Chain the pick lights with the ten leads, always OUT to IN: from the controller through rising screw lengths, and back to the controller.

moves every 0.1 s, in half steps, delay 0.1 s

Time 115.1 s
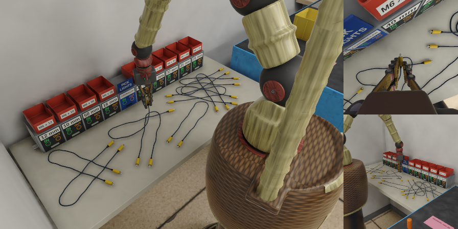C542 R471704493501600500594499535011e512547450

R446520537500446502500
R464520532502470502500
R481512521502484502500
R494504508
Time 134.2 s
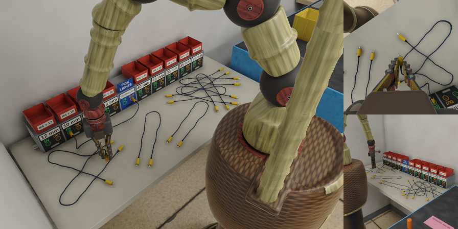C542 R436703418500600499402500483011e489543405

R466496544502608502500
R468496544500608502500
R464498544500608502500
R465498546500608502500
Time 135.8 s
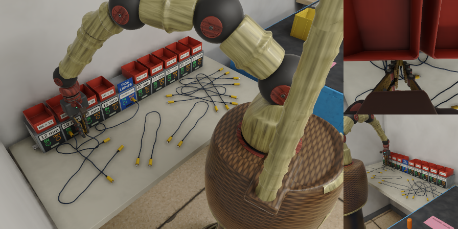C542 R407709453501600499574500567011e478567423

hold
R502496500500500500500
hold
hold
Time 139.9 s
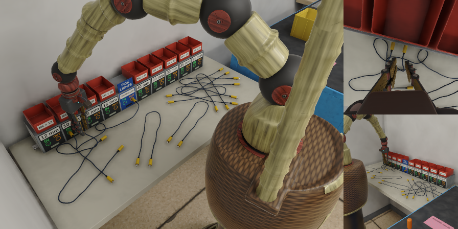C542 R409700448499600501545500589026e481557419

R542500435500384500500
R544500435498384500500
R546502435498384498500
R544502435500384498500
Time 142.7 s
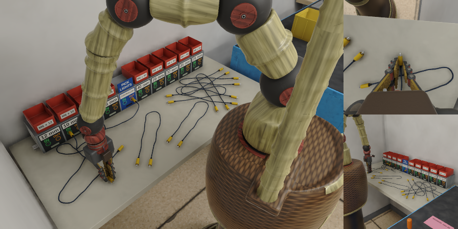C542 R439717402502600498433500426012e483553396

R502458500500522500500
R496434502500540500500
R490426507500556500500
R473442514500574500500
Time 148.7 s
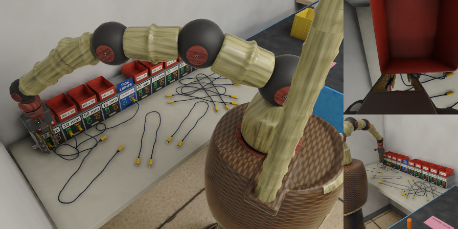C542 R378706433501600500575499567026e467584410

R576462492500532500500
R604480500498550500500
R622496505498564500500
R635506510498570498500
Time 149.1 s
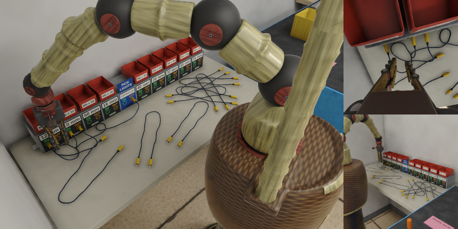C542 R395700431499600500590501544026e473565410

R635506508500572498500
R637504508500572498500
R637504506500572498500
R629504507498568498500
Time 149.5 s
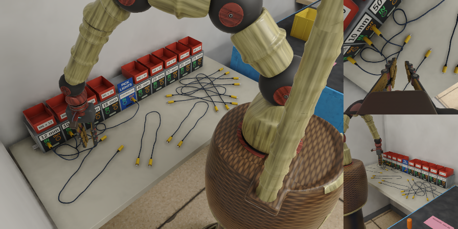C542 R422702433499600500600501494026e484551412

R615504507498562498500
R586502505500546498500
R558500503500530498500
R528498502500514498500
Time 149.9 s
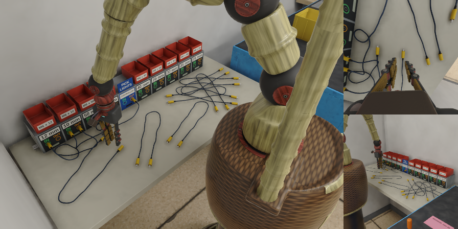C542 R443703434499600500590501456026e492543415

R512498501500506498500
hold
hold
hold
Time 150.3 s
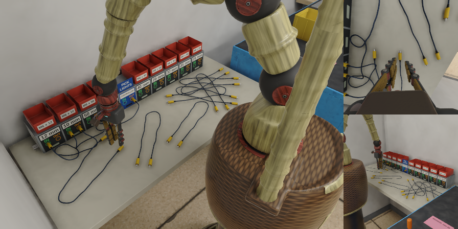C542 R445703434500600500588500452026e494542415

hold
hold
R502498502
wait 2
R502496500
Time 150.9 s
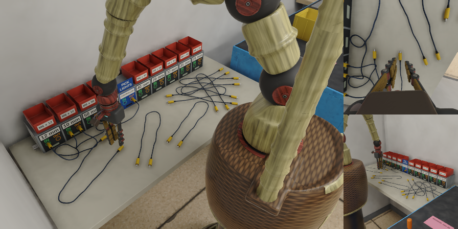C542 R445703435500600500588500452026e493542415

hold
R502506500
R502522500500502500500
R502540500500504500500
R500554500500504500500
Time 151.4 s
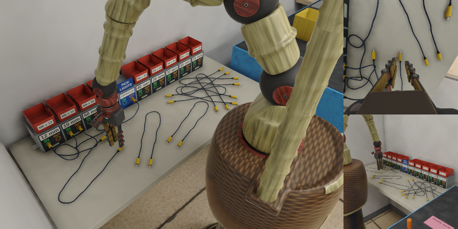C542 R445707434501600500587499451026e492544416

R500552500500504502474
R502538500
R502516502
hold
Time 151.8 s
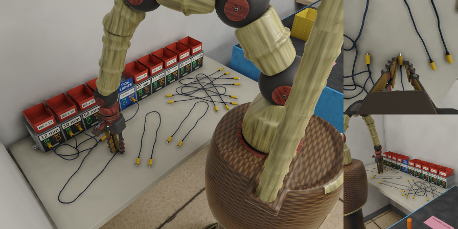C542 R445717435500600500586500449025e488552417

hold
R502498500
hold
hold
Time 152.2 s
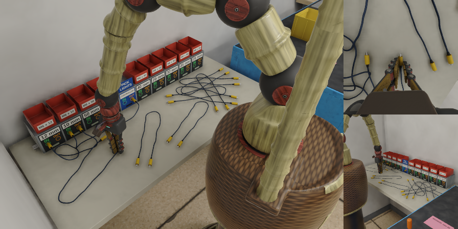C542 R445717435500600500586500449011e488553417

R502478500500494500500
R500456500500488500500
R492434500500478500500
R482428499500470500500
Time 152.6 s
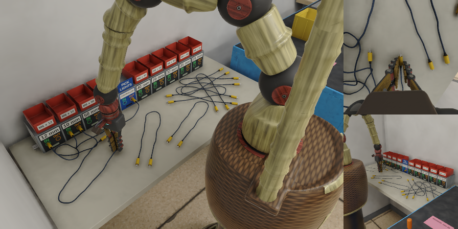C542 R444712434500600500589500454011e490550417

R454446497500460500500
R428472494500448498500
R399492492500436498500
R381498493500430500500
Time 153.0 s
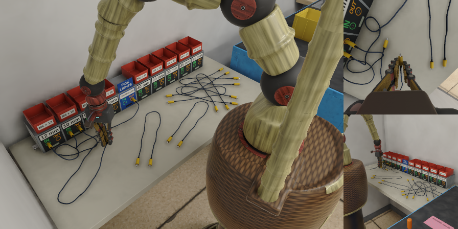C542 R433703434501600500599499485011e489546414

R377500491500426502500
R381498491500426502500
R387498494500430504500
R394502502500436504500
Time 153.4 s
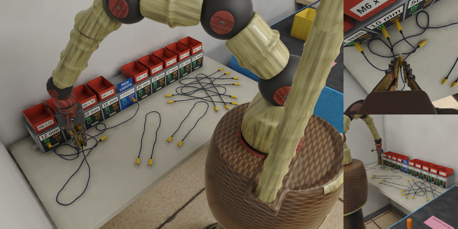C542 R407704432502600500593498536011e479557411

R415512517498450502500
R437520528500466502500
R464520528500480502500
R481512521500490504500
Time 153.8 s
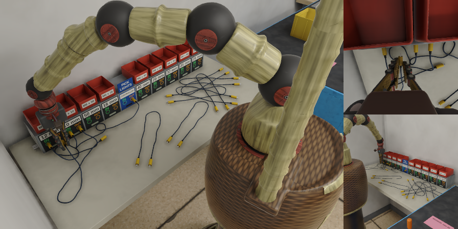C542 R390707435501600500577499564011e471572412

R497502512
hold
R504496500
hold
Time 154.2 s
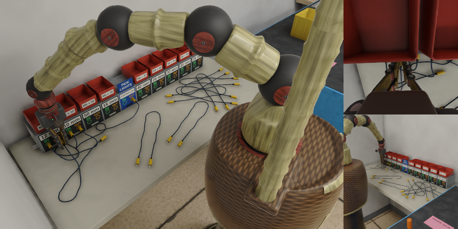C542 R388708437500600500575500566011e471575413

hold
hold
R502496502500500500500
hold
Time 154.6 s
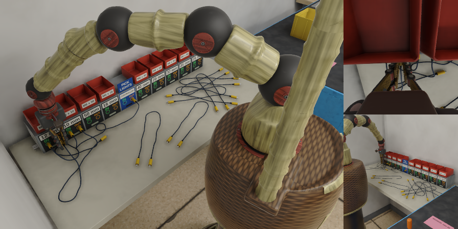C542 R388709437500600500575500566011e470576413

hold
hold
R498494504498498498500
R495494510498496498500
R493496512498496498500
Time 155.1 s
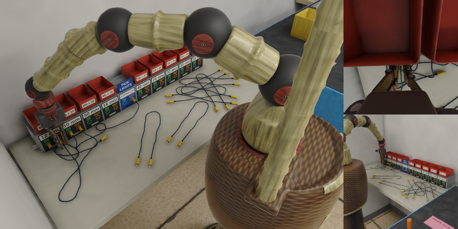C542 R387709438501600499574500567011e470577414

R497498510
R495494510
R493490512502500504500
R491490515
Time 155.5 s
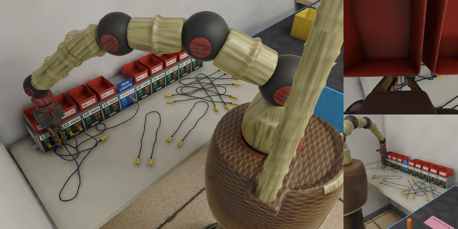C542 R386709440502600498573500568011e469580415

R489490513
R489490515502500504500
R489490515
R489488515504500506500
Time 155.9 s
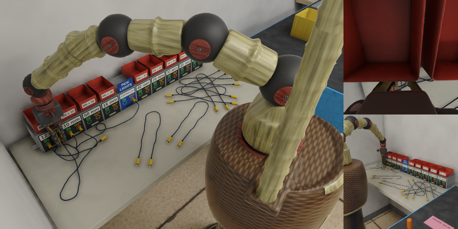C542 R385709441501600498573500568011e469582416

R487486517
R485486517
hold
hold
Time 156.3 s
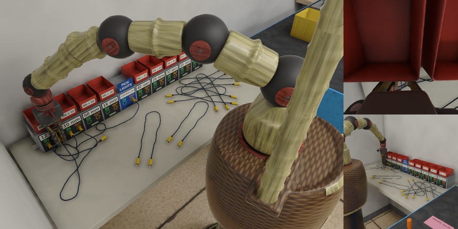C542 R385709441502600499573500568011e469583416

R494490508502500504515
R502494500500500502500
R504496500
hold
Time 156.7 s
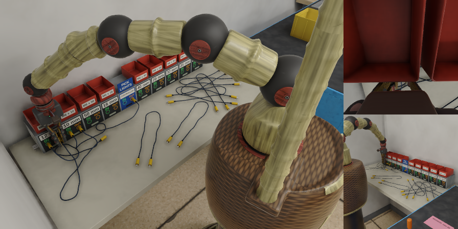C542 R385709441502600498573500568011e469582416

hold
hold
hold
hold
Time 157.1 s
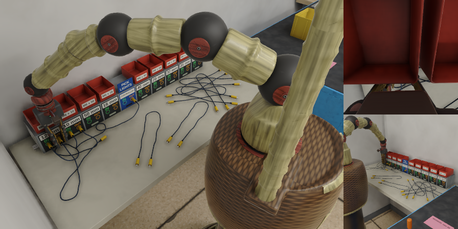C542 R385709441501600498573500568026e469581416

hold
hold
hold
R510476493500502500500
R519456489500506500500
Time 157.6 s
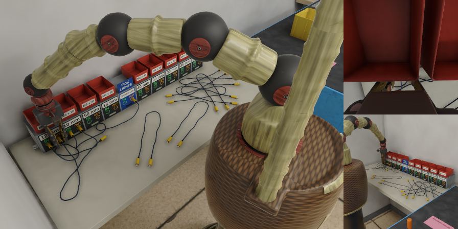C542 R385709441501600499573500568026e469581416

R536448492502520500500
R556462499502540500500
R577482512500564500500
R591496523500584500500
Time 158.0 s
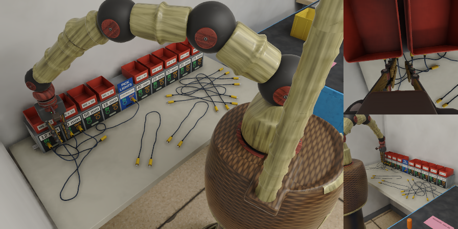C542 R391701439501600500582500557026e473568414

R602506532500600500500
R604508532500604500500
R598506528500598500500
R584504525500584498500
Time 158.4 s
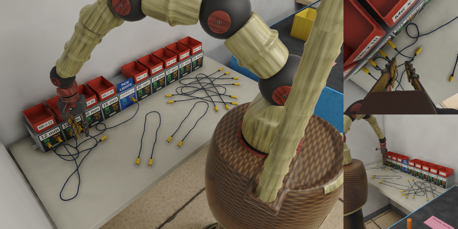C542 R411702445500600500600500494026e481557419

R561502521500562498500
R541502514500540498500
R520498507500520500500
hold
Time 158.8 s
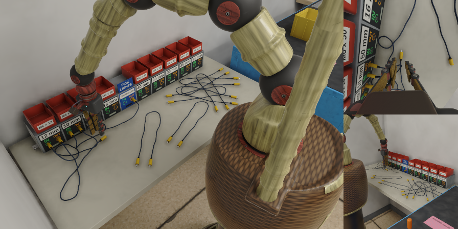C542 R424703449500600500586500449026e486553422

hold
R502496500
R502498500500500500500
R500512500500504500500
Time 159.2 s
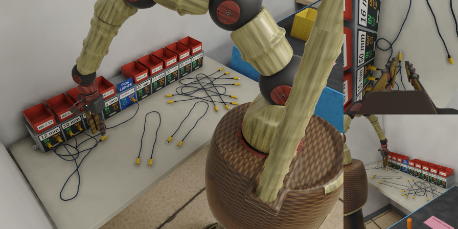C542 R425703449500600500584500446026e487552422

R498528500500508500500
R498548500500508500500
R498552500500506500474
R502544500500504500500
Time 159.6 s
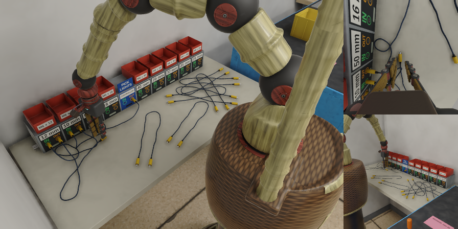C542 R424709449500600500582500443026e484557423

R504528500
R506512498
hold
hold
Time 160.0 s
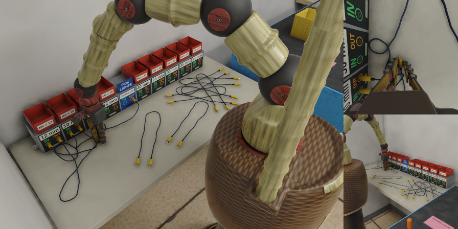C542 R424717449501600500581499442014e482563424

hold
hold
R502496502500500500514
hold
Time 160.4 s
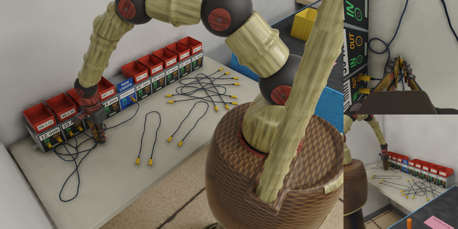C542 R424717449500600500581500442011e482563423

hold
hold
hold
hold
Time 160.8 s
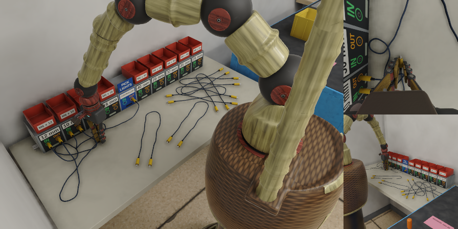C542 R424717449500600500581500442014e482563424

hold
hold
R502494500
R502486500
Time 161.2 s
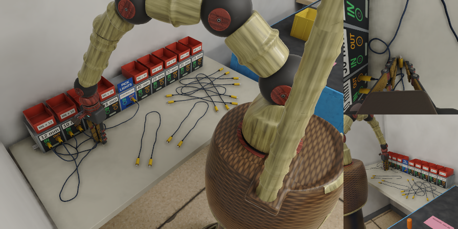C542 R424717449500600500581500442026e482563424

R500484496
R497488490
R497500490
R498506494
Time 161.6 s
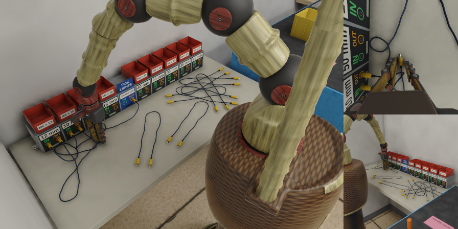C542 R423715448500600500581500442026e483562423

R502510500
hold
hold
hold
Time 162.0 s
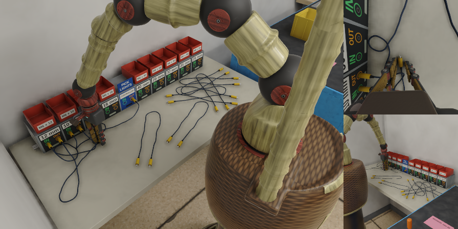C542 R423717448500600500581500442026e482563423

R502496500500500500474
hold
hold
hold
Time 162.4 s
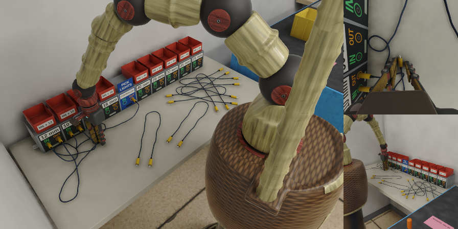C542 R423717448501600500581499442024e482563423

hold
hold
hold
hold
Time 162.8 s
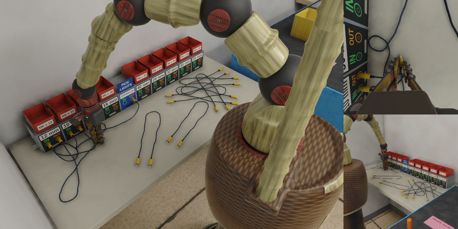C542 R423717448501600500581499442012e482563423

hold
hold
hold
hold
R504476500500494502500
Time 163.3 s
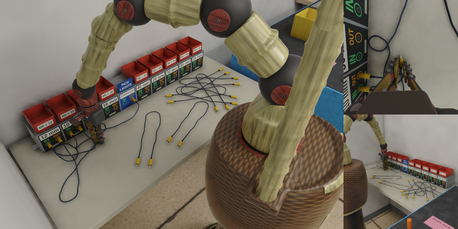C542 R423717448501600500581499442011e482563423

R504452500500486502500
R506432508500474500500
R515432515500460498500
R528450534500442498500
